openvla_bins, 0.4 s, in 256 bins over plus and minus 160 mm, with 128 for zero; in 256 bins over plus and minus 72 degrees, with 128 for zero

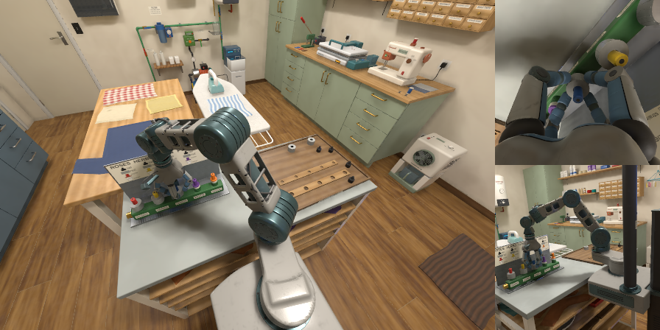R -290 102 748, 0 70 72, -33 -67 66, 40, tips 0 -29 157, 29 0 157, 0 30 157, -29 0 158. Base. Head -23 46. Camera 703, 0 -70 -72

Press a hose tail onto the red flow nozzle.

138 103 105 128 128 128 80 128 125 128 131 128 128 128 131 128 125 128 128 128 128 128 128 128
